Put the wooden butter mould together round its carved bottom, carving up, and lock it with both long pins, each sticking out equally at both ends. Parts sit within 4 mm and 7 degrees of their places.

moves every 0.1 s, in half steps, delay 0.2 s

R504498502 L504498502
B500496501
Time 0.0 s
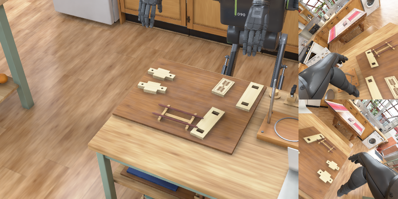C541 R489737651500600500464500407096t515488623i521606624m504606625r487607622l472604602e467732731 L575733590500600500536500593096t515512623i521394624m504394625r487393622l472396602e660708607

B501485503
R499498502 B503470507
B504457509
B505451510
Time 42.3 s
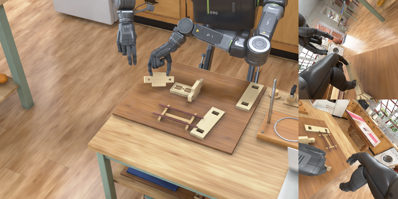C541 R464766626500600500502500400070t515504625i524589626m507589625r490540566l479539560e435729723 L490791628491590458597517514036t515488625i515419625m506456566r490458558l479460553e590762618

L516490494521468507500t500493500i501507500e498506504
L515488496523468508500t500494500i501506500m500501501r500500501l501501501e498512505
L515490496520468509500e498512504
L515492496520470509500t500492499i500508499
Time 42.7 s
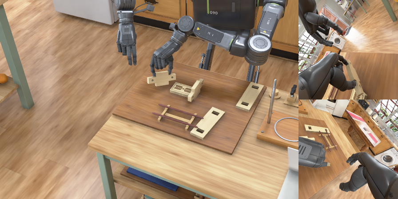C541 R464766626500600500502500400070t515504625i524589626m507589625r490540566l479539560e435729723 L494789627494596471590518540036t515488625i515419625m506455565r490458558l478459552e590761618

L516490494521470507500t500491499m500500499r500500499e499504502
L516488494521468507500i500509499l500499499e502490496
L518490495521468507500i501508500e502486495
L518490495520468509500t501493500i501507500e502496496
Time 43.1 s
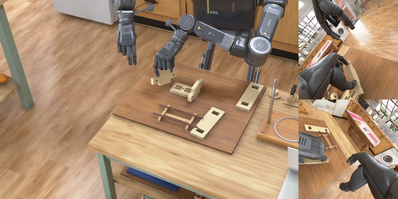C541 R464767626500600500502500400070t515504625i524589626m507589625r490540566l479539560e435729723 L496788626493599485578515561036t515488624i515419625m506456566r490458558l479460553e590763618

L518490495520468509500t501494500i501506500m500500501e501508503
L516492494521470507500r500500501l500501501e500512504
L515494496521470507500t500493500i500507500
L512506497517476505500t500492499i500508499
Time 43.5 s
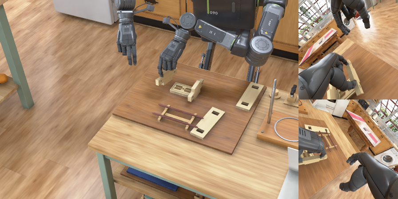C541 R464766626500600500502500400070t515504625i524589626m507589625r490540566l479539560e435729723 L499786625489599497562509578036t515488625i515419625m506456565r490458557l478459552e591762618

L509522500509484504500t500491499i500509499m500500499r500500499l500499500
L504526500l500499499
L504516502i501508500
Lt500493500i501507500
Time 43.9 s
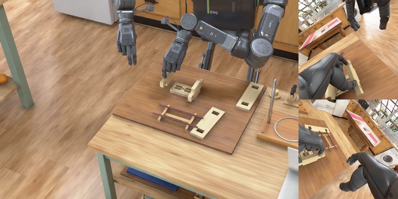C541 R464767626500600500502500400070t515504625i524589626m507589625r490540566l479539560e435729723 L501788625485599506547502588036t515488624i515419625m506456565r490458558l478459553e592765619

Lt500494500i501506500l501500500
Lm500500501r500500501l501500501
Lt500493499
Lt500491499i500508499
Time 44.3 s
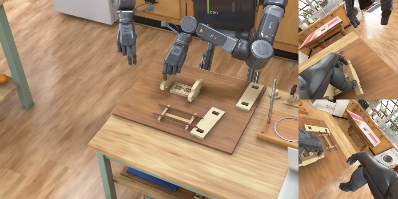C541 R464766626500600500502500400070t515504625i524589626m507589625r490540566l479539560e435729723 L501790625485599506547502588036t515488625i515419625m506456565r490458557l478459552e592767619

Lr500500499
Li501508499m500499499l500500499
L502498501t501493500i501507500
L504506500501502498500t501494500i501506500
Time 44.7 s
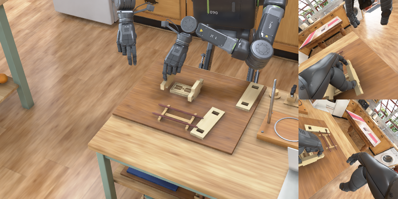C541 R464766626500600500502500400070t515504625i524589626m507589625r490540566l479539560e435729723 L501790625485599506547502588036t515488624i515419625m506456566r490458558l479459553e592767619

L506514496500502496500m500501501r500500501l500500501
L509518495i500507500
L510516498499500497500t500492499i500508499
L509512500l501500500
